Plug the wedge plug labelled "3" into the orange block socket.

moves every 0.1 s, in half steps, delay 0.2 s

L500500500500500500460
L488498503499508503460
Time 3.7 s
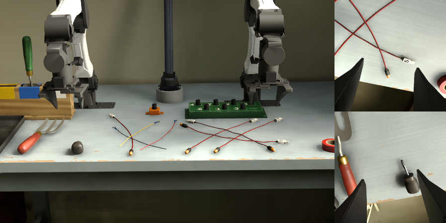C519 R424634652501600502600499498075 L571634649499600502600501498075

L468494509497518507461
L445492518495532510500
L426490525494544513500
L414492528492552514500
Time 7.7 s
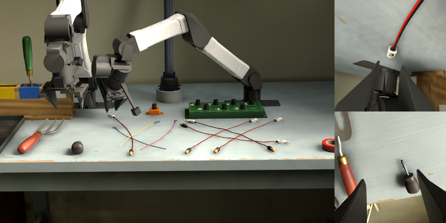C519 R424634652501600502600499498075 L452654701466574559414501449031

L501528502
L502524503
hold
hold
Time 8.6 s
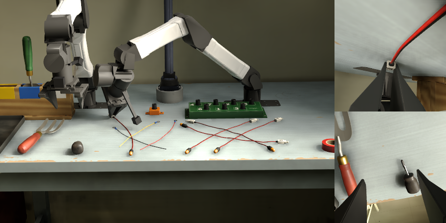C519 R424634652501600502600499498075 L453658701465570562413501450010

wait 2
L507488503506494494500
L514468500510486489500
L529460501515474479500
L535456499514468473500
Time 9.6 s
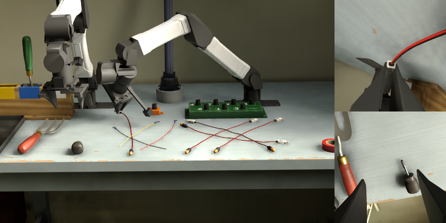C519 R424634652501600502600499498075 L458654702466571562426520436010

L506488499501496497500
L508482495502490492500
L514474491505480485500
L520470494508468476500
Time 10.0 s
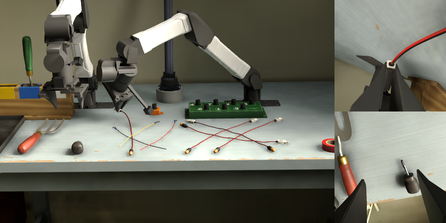C519 R424634652501600502600499498075 L459653702466571562428523435010

L527472497513460468500
L533468500515454464500
L536468501518452461500
L531472500518450461500
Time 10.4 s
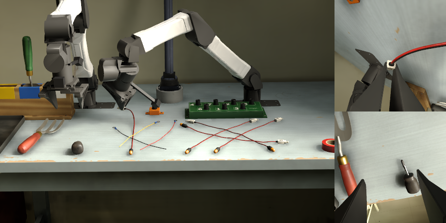C519 R424634652501600502600499498075 L463650702466572560452542423010

L526476496516448462500
L527474497515448464500
L528476499517448463500
L529480501517448463500
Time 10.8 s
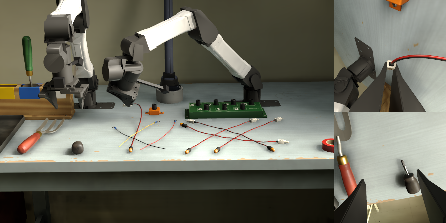C519 R424634652501600502600499498075 L468648702466573559488559420010

L529482501519446462500
L529482501519446462500
L526482500517448463500
L527484502517448463500
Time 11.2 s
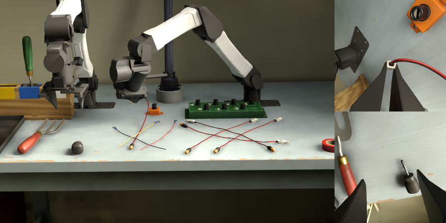C519 R424634652501600502600499498075 L474645703465575556538566435010

L527484502517446463500
L524486501517446463500
L524488501518446465500
L526490500518446465500
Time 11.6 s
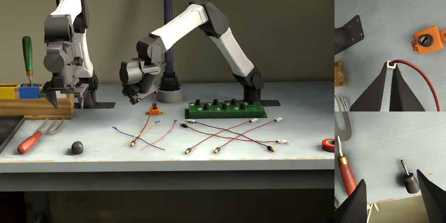C519 R424634652501600502600499498075 L479643704465576554573558464010

L525490498518446465500
L525490498518446465500
L525492498518446465500
L526494500517446463500
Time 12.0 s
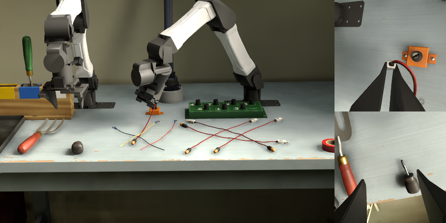C519 R424634652501600502600499498075 L483643704465577553592540502010

L525496498518446465500
L525496498518450468500
L522498498515454472500
L519498500510464478500
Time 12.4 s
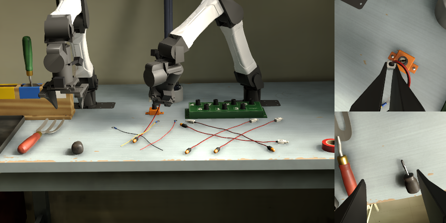C519 R424634652501600502600499498075 L487642704466579552592517535010

L514498500507474484500
L508498497502486492500
L505500497
hold
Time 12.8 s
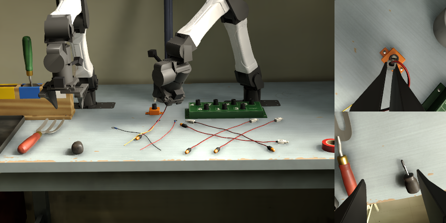C519 R424634652501600502600499498075 L490642705466579551583500555010

hold
hold
L497508511505502504500
L494516525514506508500
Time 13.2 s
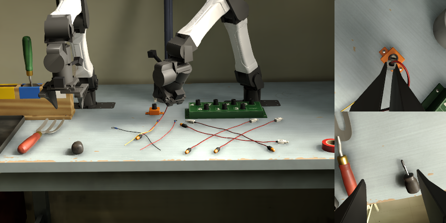C519 R424634652501600502600499498075 L490643705466579551583500555010

L495520527518506510500
L497520525516504507500
L499516522512502504500
L500512514509502504500
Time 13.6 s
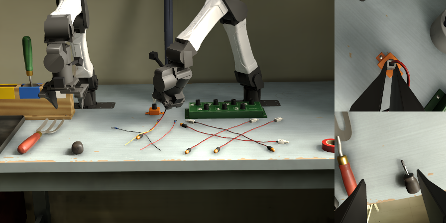C519 R424634652501600502600499498075 L490644708464574557585500553010

hold
hold
hold
L497508502504500502500
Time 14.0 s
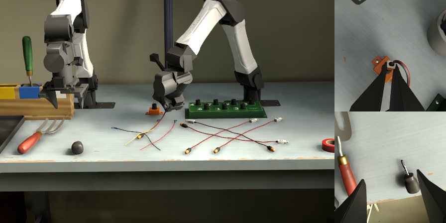C519 R424634652501600502600499498075 L490645710463571560585499553010

L493508500
L494512501504500502500
L496514500503500501500
L497514502
L500516500502500499500
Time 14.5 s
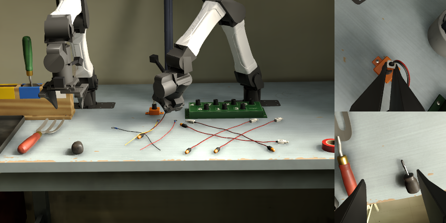C519 R424634652501600502600499498075 L489646710463570561585499553010

L506526499497502495500
L513538499494504490500
L518548498491504486500
L519556500489506483500
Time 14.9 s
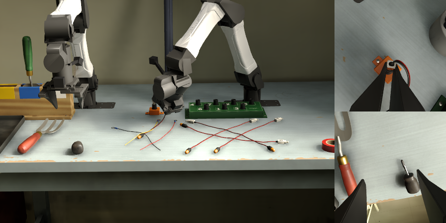C519 R424634652501600502600499498075 L489647710463570561585498553010

L515554502491504486500
L510550505493506488500
hold
L509550504491506489500
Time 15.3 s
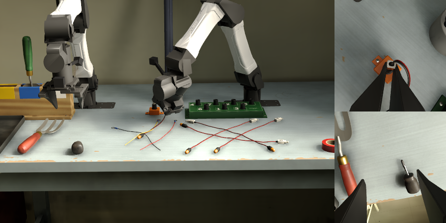C519 R424634652501600502600499498075 L489648710464571561585498553010

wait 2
L521574496484508479500
L531596490478510469500
L543620482471512461500
L556642477462514455500
L569658471456514449500
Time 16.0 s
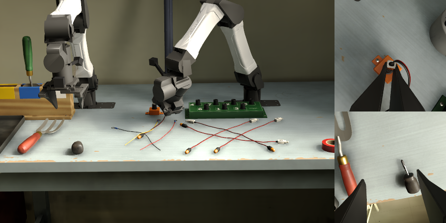C519 R424634652501600502600499498075 L489650710465572560585497553010

L579672464452516443500
L584676461451516441500
L584670461452516443500
L561634473465512456500
L535588488480508472500
L514540496494504487500
L497496502506500501500
L493484504508498505500
L490478504506498506500
L489478505
L489478502
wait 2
L494490501502498503515
L498500501501500502500
L499500503500500500500
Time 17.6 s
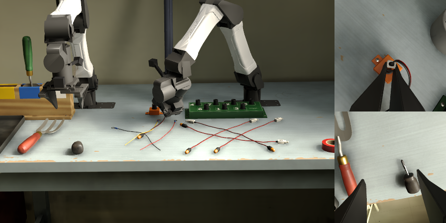C519 R424634652501600502600499498075 L489649710465570562585496553010

hold
L502496499
L504490495
L508480490
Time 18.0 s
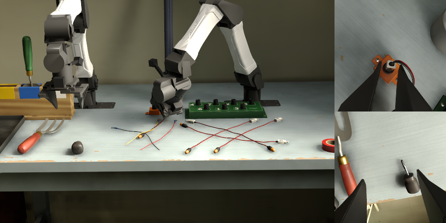C519 R424634652501600502600499498075 L489649710464570562585497553025

L511468479499500503506
L514456470
L516446469497500502524
L514440470
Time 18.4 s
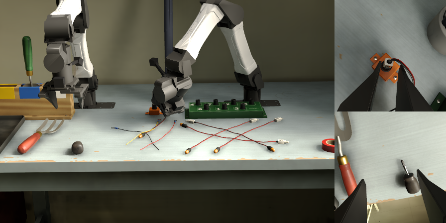C519 R424634652501600502600499498075 L491647708465570563585495553031

L514438473497502502521
L514444477
L513452483
L508468490
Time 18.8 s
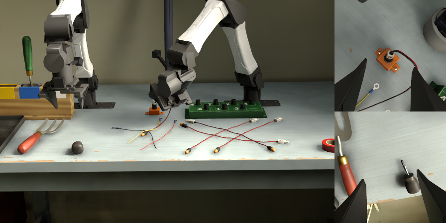C519 R424634652501600502600499498075 L493637703465569563585495553074

hold
hold
hold
L504500488490502492482
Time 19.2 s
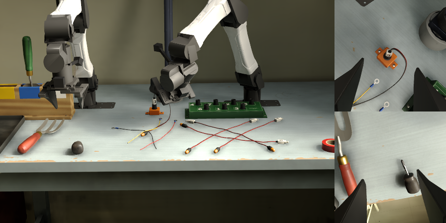C519 R424634652501600502600499498075 L494634701465569563585494553074

L505512478483504485463
L503526460473504479500
L503540448465504477478
L503550441459502472500
L503552441456500471481
